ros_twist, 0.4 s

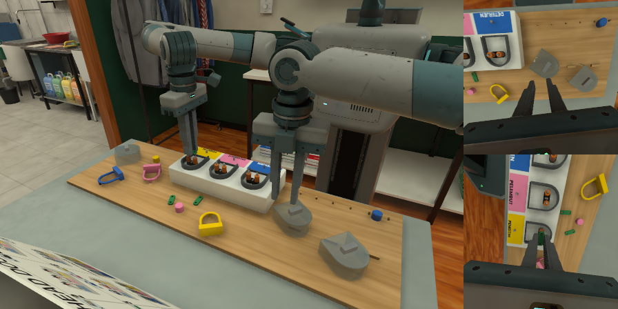R 514 -298 969, 0 0 -100, 99 12 0, 13. L 552 5 969, 0 0 -100, -22 98 0, 28. Camera 971 186 1327, -69 -52 -50, -59 81 -3

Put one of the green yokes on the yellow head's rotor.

right_twist: {linear: {x: 0.001, y: 0.000, z: -0.011}, angular: {x: 0.00, y: 0.00, z: 0.02}}
right_gripper: {position: 0.007}
left_twist: {linear: {x: 0.000, y: -0.001, z: 0.000}, angular: {x: 0.00, y: 0.00, z: 0.00}}
left_gripper: {position: 0.028}
